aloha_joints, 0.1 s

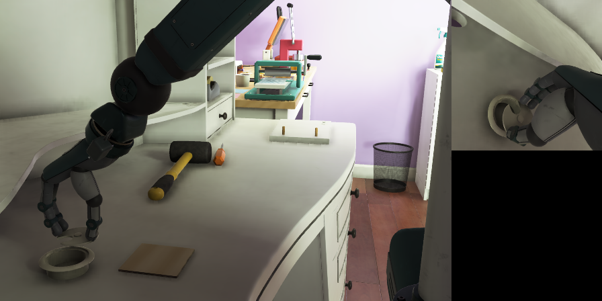R joints -81 36 95 12 0, 142 631 67, 0 0 -100, 15 99 0, 41, tips 15 17 125, 21 72 125, 3 75 125. Torso joints 482. Camera -440 272 351, 94 22 -25, 23 -97 0
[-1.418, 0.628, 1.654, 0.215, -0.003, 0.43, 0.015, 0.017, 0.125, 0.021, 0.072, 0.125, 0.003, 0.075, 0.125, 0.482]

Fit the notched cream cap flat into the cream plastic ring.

[-1.428, 0.675, 1.615, 0.208, 0.000, 0.28, 0.016, 0.027, 0.123, 0.020, 0.067, 0.124, 0.004, 0.072, 0.125, 0.482]
